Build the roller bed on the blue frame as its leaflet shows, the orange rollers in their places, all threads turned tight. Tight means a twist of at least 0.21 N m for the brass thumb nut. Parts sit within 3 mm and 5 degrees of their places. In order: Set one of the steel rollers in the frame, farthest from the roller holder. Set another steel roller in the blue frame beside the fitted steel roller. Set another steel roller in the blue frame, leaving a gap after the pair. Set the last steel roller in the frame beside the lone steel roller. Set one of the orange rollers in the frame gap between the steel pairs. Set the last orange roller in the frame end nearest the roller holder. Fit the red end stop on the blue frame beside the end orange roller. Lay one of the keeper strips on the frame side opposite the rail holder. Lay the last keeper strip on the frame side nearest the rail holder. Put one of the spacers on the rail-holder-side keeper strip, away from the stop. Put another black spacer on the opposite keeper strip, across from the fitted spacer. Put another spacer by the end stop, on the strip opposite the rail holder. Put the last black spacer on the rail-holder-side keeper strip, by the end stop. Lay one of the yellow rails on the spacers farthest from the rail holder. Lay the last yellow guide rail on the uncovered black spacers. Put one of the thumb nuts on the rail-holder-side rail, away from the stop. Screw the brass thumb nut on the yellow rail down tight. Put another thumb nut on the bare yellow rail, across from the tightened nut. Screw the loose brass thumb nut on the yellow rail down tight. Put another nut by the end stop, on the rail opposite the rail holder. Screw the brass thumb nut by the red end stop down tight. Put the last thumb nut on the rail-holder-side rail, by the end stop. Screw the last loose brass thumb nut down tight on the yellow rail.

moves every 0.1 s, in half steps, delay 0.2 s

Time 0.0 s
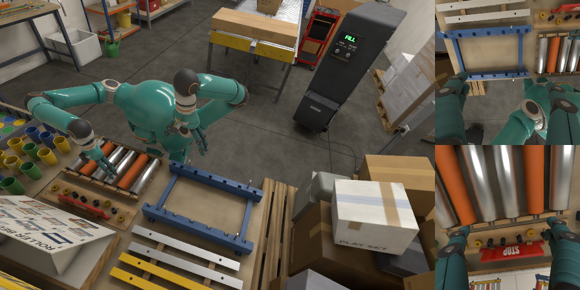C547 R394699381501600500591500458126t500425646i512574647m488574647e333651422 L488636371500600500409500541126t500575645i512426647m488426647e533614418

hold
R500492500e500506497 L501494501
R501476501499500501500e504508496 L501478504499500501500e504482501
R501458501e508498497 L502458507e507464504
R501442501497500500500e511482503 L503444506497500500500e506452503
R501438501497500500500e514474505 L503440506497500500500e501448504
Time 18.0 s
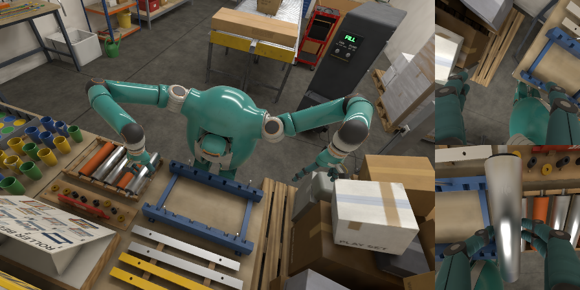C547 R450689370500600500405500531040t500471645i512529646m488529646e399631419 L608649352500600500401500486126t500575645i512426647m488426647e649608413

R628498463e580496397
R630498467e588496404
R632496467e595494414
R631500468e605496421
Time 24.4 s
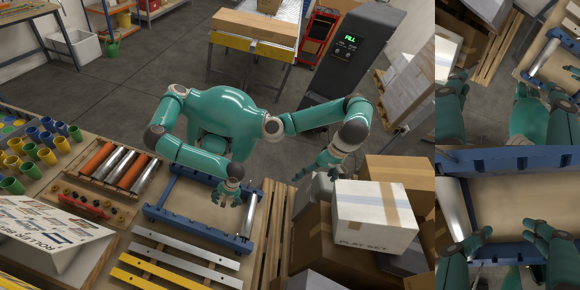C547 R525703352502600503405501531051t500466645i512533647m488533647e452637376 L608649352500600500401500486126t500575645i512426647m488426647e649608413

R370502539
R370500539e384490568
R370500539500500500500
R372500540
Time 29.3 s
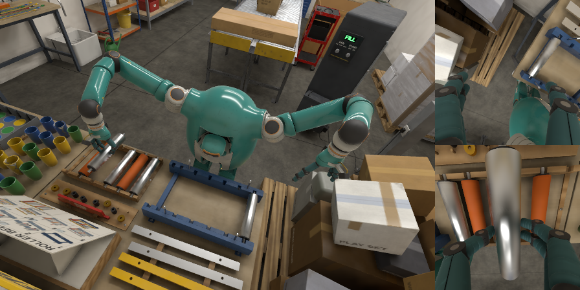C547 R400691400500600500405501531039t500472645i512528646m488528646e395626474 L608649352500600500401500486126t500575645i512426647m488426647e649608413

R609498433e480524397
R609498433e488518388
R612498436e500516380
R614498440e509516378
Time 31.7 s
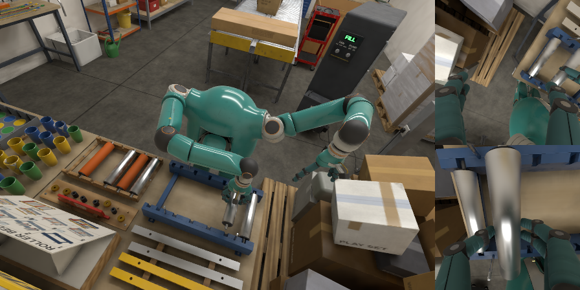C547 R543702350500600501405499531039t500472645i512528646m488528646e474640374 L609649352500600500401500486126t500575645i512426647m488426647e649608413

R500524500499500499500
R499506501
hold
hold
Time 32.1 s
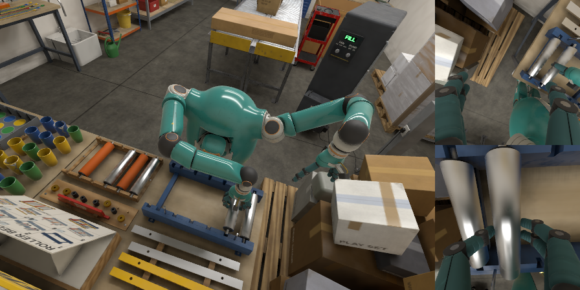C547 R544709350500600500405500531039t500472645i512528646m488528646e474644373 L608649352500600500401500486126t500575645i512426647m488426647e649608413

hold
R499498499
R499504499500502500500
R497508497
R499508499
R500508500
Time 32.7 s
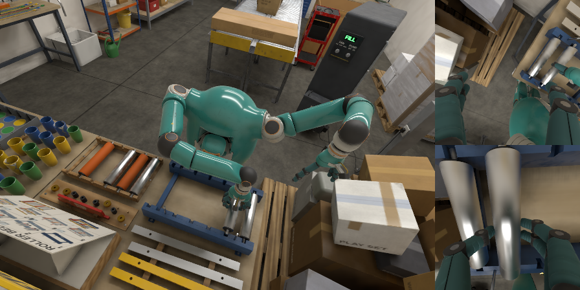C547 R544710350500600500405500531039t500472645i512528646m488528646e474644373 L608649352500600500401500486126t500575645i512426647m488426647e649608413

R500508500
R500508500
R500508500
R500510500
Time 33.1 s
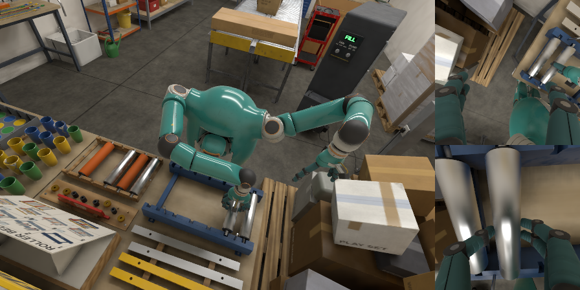C547 R544713349500600500405500532039t500472645i512528646m488528646e474646373 L608649352500600500401500486126t500575645i512426647m488426647e649608413

R500510500
R500508500
R500506500
hold
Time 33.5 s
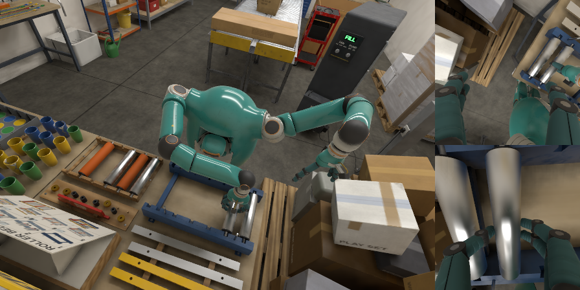C547 R544715349500600500405500532039t500472645i512528646m488528646e474647373 L608649352500600500401500486126t500575645i512426647m488426647e649608413

hold
R501502501t500521493i500483495m500483495
Rt500505499i500496499m500496499
Rt500499500i500501500m500501500
Rt500498500i500502500m500502500
Rt500497500i500503500m500503500
Rt500497500i500504500m500504500
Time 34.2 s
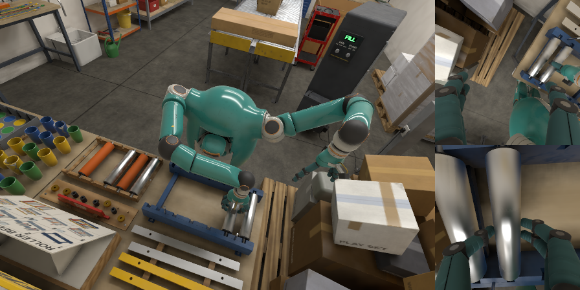C547 R544716350500600500405500532044t500469645i512530646m488530646e474647373 L608649352500600500401500486126t500575645i512426647m488426647e649608413

Rt500497500
hold
Rt500498500
hold
hold
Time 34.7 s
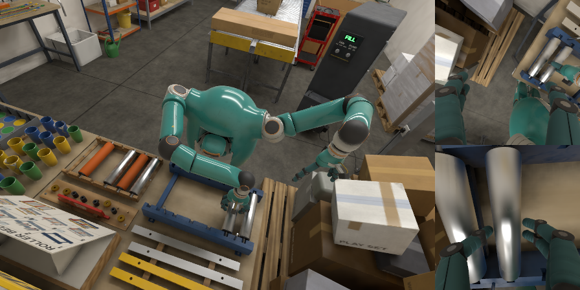C547 R544716350500600500405500532051t500465645i512534646m488534646e475648373 L608649352500600500401500486126t500575645i512426647m488426647e649608413

R500474500i500501500
R496446501i500499500m500499500
R470436508i500500501m500500501
R438446518
R407466527t500500501
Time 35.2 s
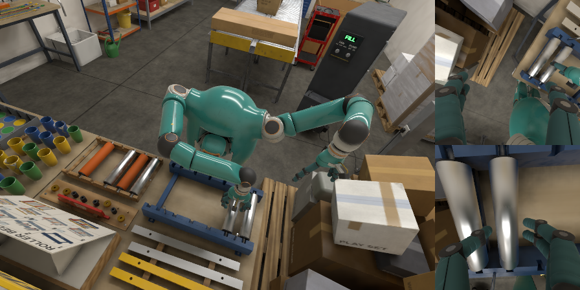C547 R542707350500600500405500531051t500465645i512533646m488533646e472642373 L609649352500600500401500486126t500575645i512426647m488426647e649608413

R386488534
R376500539
R376500539i500500499m500500499
R378500537
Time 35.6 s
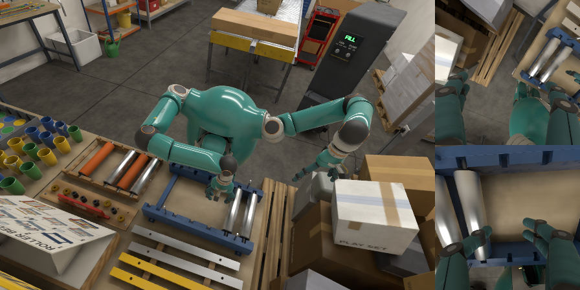C547 R519703357501600500405501532052t500465646i512534647m488534647e448639377 L608649352500600500401500486126t500575645i512426647m488426647e649608413

R378500537
R378500537
R378500537
R378500537e402492592
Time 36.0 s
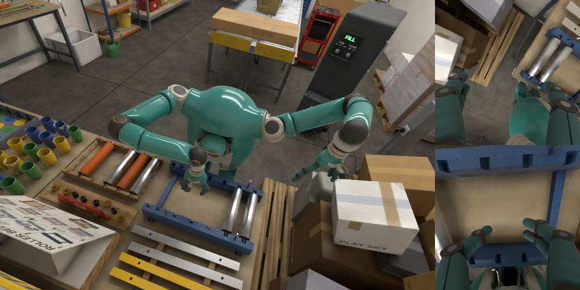C547 R493703365501600499405501532051t500465646i512534646m488534646e423639389 L608649352500600500401500486126t500575645i512426647m488426647e649608413

R378500537e411490600
R378500537e420490609
R378502537503500500500e430492616
R379498536
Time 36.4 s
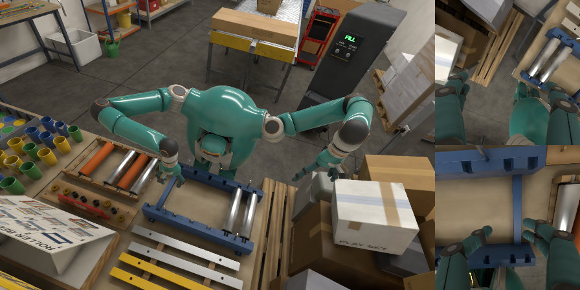C547 R466703373500600499405500531051t500465646i512534646m488534646e402638411 L608650352500600500401500486126t500575645i512426647m488426647e649608413

R379500536
R378500537500500500500
R378500537
R378500537
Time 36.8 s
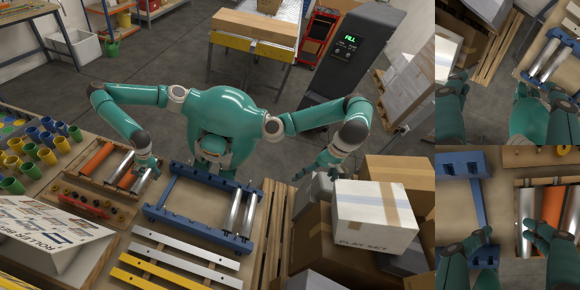C547 R440703381500600500405500531051t500465646i512534646m488534646e392635437 L608649352500600500401500486126t500575645i512426647m488426647e649608413

R379500536
R382500536500500500500
R392502534
R421506524
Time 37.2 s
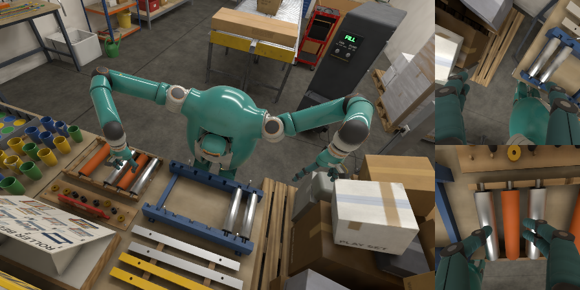C547 R413703388500600500405500531051t500465646i512534646m488534646e391632458 L608649352500600500401500486126t500575645i512426647m488426647e649608413

R451510513
R477508506
hold
hold
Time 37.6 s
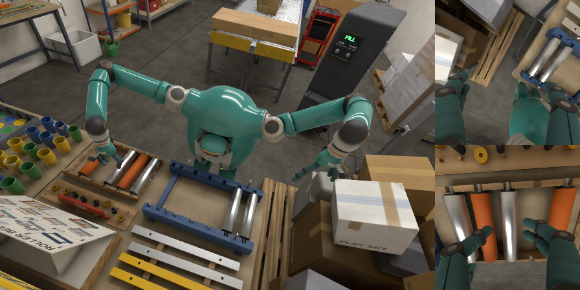C547 R401705392500600500405500531051t500465646i512534646m488534646e392631464 L608649352500600500401500486126t500575645i512426647m488426647e649608413

hold
hold
R506516514
R509534531
R512548545
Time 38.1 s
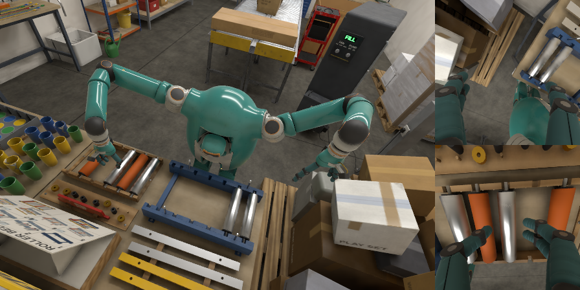C547 R402706393500600500405500531051t500465646i512534646m488534646e392631465 L608649352500600500401500486126t500575645i512426647m488426647e649608413

R513554546
R509556531
R504552513t500505500i500496501m500496501
R500542503i500490501m500490501
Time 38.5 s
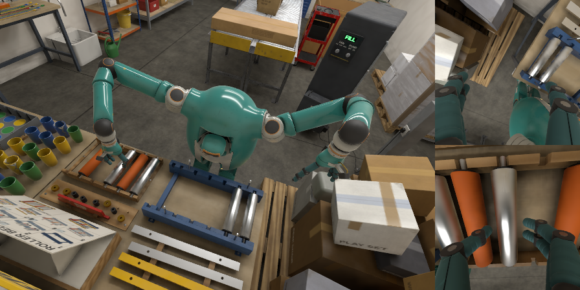C547 R404717402500600500405500531051t500465646i512534646m488534646e393630469 L608649352500600500401500486126t500575645i512426647m488426647e649608413

R500530500t500505500i500495500m500495500
R500516500t500501500i500494500m500494500
Rt500507499i500496499m500496499
Rt500520494i500486496m500486496
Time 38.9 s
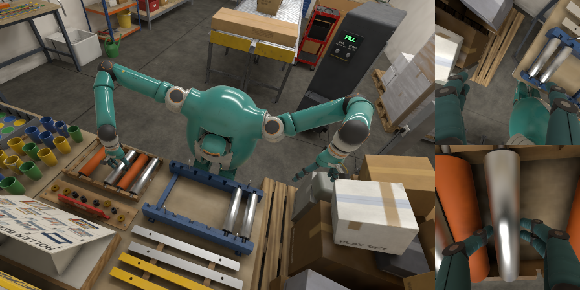C547 R404723402500600500405500531044t500467646i512528647m488528647e392632468 L609649352500600500401500486126t500575645i512426647m488426647e649608413

Rt500532488i500478493m500478493
R500496500t500534485i500475491m500475491
R500474500t500533486
R499444499
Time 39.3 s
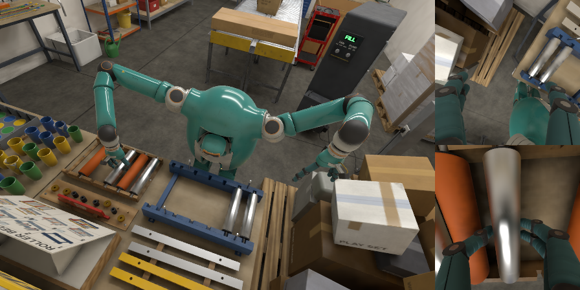C547 R404724402500600500405500531041t500470645i512527647m488527647e392632468 L608649352500600500401500486126t500575645i512426647m488426647e649608413

R501414499t500532487i500474491m500474491
R506396497
R515392490
R531400480
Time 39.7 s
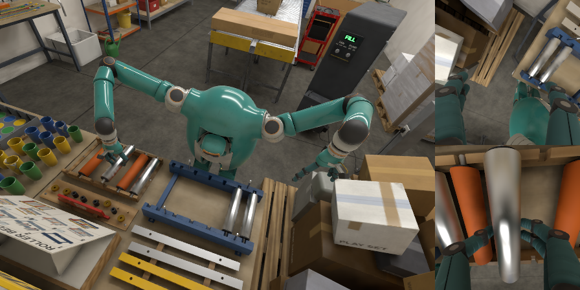C547 R405708402500600500405500531040t500470645i512527647m488527647e394628472 L608649352500600500401500486126t500575645i512426647m488426647e649608413

R557422461
R581446445e483510425
R598470433e483514397
R604486431e490514379
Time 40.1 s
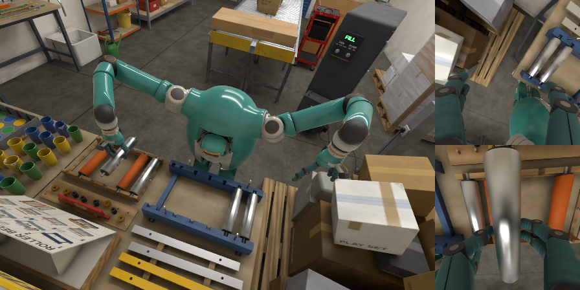C547 R416691394500600500405500531040t500470645i512527647m488527647e392628465 L608649352500600500401500486126t500575645i512426647m488426647e649608413

R608498435501500501500e499516371
R609496436e512512370
R615498442e525510371
R617498449e538508375
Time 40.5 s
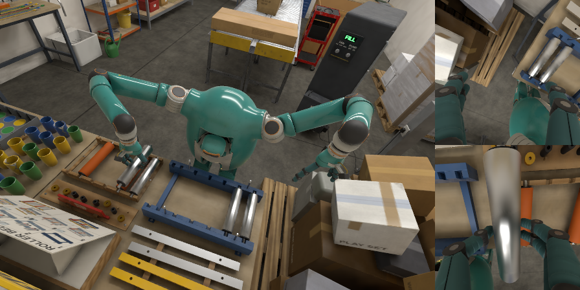C547 R439690380499600500405499531040t500470645i512527647m488527647e393631437 L608649352500600500401500486126t500575645i512426647m488426647e649608413

R620498454e549502380
R620500460e561500386
R624498467e572496391
R625498471499500501500e580498397
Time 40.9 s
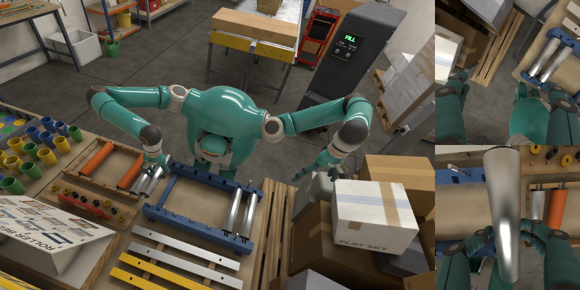C547 R464690370500600500405500531040t500470645i512527647m488527647e403632411 L608649352500600500401500486126t500575645i512426647m488426647e649608413

R624500476e588496407
R623502477e594496418
R610520479e589506431
R594538480e578520445
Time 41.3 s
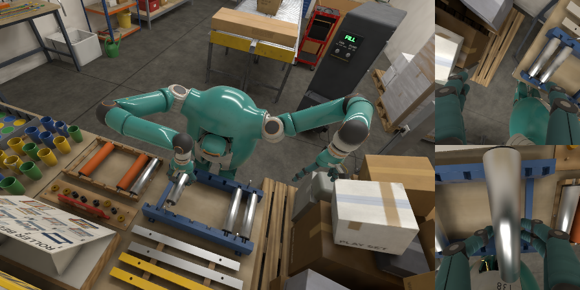C547 R491691365499600500405499531040t500470645i512527647m488527647e423631391 L608649352500600500401500486126t500575645i512426647m488426647e649608413

R566562486e556534460
R539576491e534542474
R517570497e514540486
R504548499
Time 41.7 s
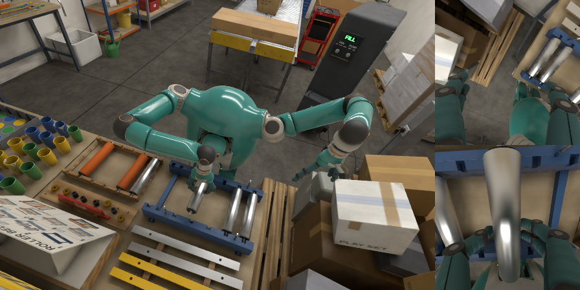C547 R507703362499600501405499531040t500470645i512527647m488527647e436638381 L609650352500600500401500486126t500575645i512426647m488426647e649608413

R500524500499500499500
R499508501
hold
hold
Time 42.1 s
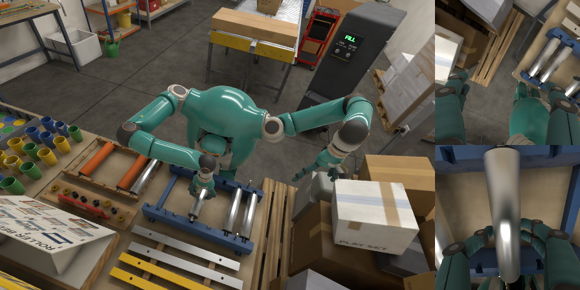C547 R507710361500600500405500532040t500470645i512527647m488527647e437642380 L608649352500600500401500486126t500575645i512426647m488426647e649608413

hold
R500498500
R501504501
R501508501
R500508500
R500508500
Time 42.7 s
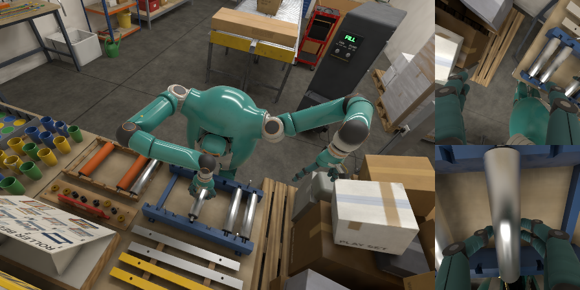C547 R507711362500600500405500532040t500470645i512527647m488527647e437643380 L608649352500600500401500486126t500575645i512426647m488426647e649608413

R500508500
R500508500
R500508500500502500500
R500510500
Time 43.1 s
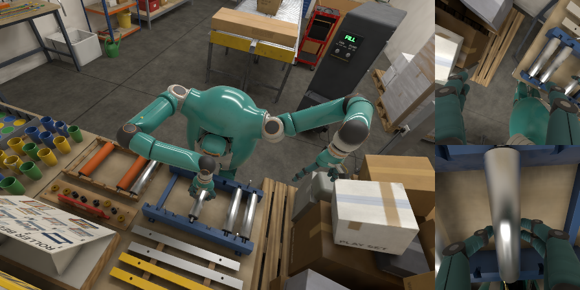C547 R507714361500600500405500532040t500470645i512527647m488527647e437644380 L608649352500600500401500486126t500575645i512426647m488426647e649608413

R500510500
R500508500
R500508500
hold
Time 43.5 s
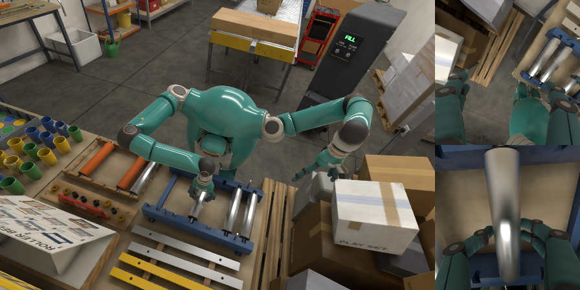C547 R507716361500600500405500532040t500470645i512527647m488528647e437646380 L608649352500600500401500486126t500575645i512426647m488426647e649608413

R500500503
hold
hold
R500502500t500528490i500478493m500478493
Rt500512497i500490498m500490498
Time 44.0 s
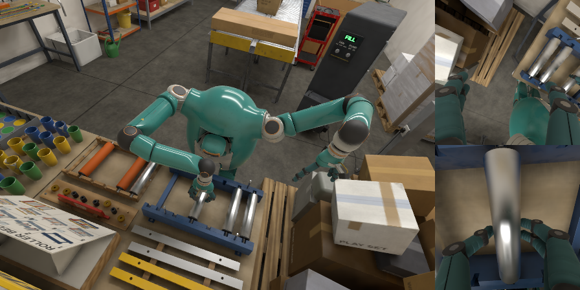C547 R507717362500600500405500532041t500470645i512527647m488528647e437646380 L608649352500600500401500486126t500575645i512426647m488426647e649608413

Rt500499500i500501500m500501500
Rt500498500i500502500m500502500
Rt500497500i500503500m500503500
Rt500497500i500504500m500503500
Rt500497500m500503500
Ri500503500m500503500
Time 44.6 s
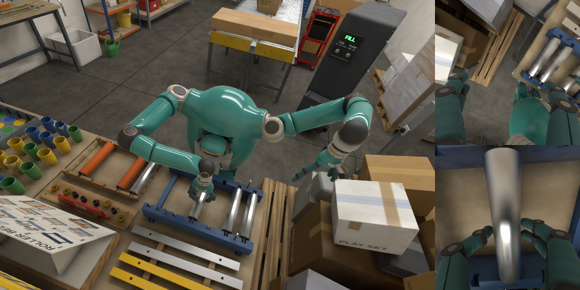C547 R507717362500600500405500532047t500466645i512531647m488531647e437646380 L608650352500600500401500486126t500575645i512426647m488426647e649608413

Rt500499500i500503500m500503500
Ri500502500
hold
hold
R500474500
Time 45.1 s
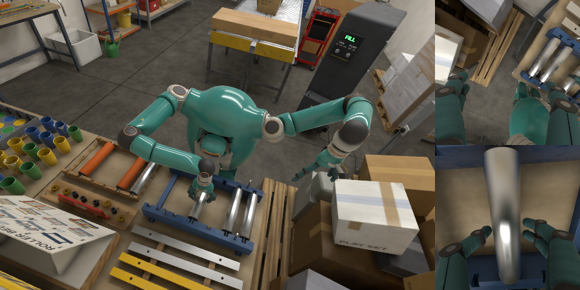C547 R507717362500600500405500532052t500465645i512534647m488534647e437646380 L608649352500600500401500486126t500575645i512426647m488426647e649608413

R496448501i500499500m500499500
R476434507t500501501
R449438515
R417462522t500501500
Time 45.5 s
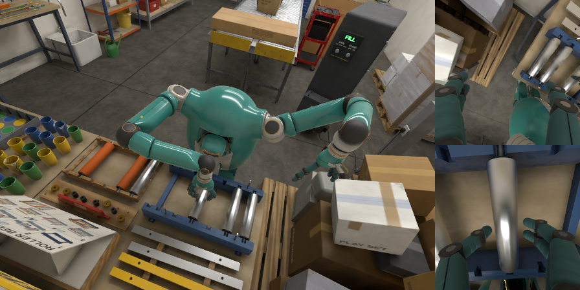C547 R505708362500600500405500532052t500465645i512534647m488534647e435641382 L609649352500600500401500486126t500575645i512426647m488426647e649608413

R390486527
R379500530501498499500e398494582
R377500532e404492593
R379500533e414494600
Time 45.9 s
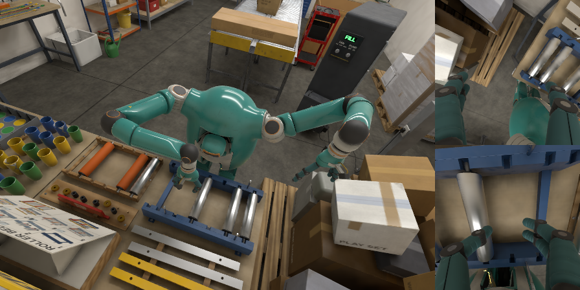C547 R484703367500600499405500532051t500466645i512534647m488534647e416638395 L608649352500600500401500486126t500575645i512426647m488426647e649608413

R379498533e424494607
R379500533e435492613
R380500531e448490614
R384500530e461488609
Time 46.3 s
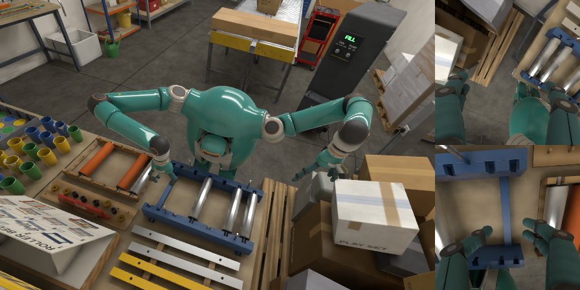C547 R458703374500600499405500531051t500466645i512534647m488534647e398637418 L608649352500600500401500486126t500575645i512426647m488426647e649608413

R393502527
R423506520
R452510512500500500500
R479508505
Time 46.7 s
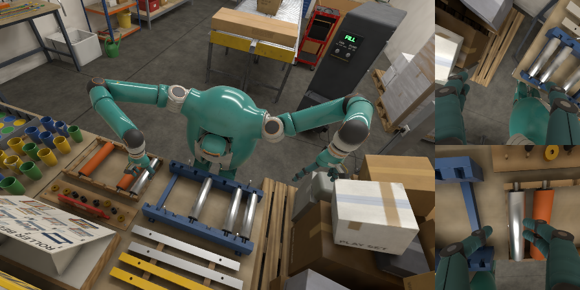C547 R436704380500600500405500532051t500466645i512534647m488534647e392635438 L608649352500600500401500486126t500575645i512426647m488426647e649608413

hold
hold
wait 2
R504514515
R510530532
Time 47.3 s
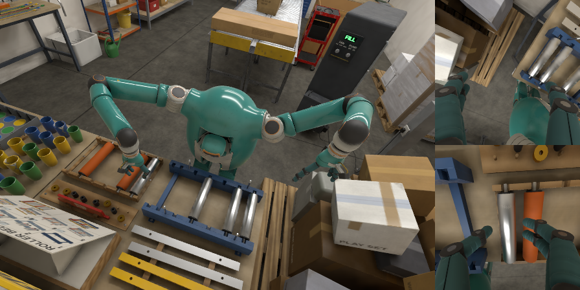C547 R433705381500600500405500531051t500466645i512534647m488534647e391635441 L608649352500600500401500486126t500575645i512426647m488426647e649608413

R516546546
R516552549
R512554534
R504552515t500504500i500496500m500496500
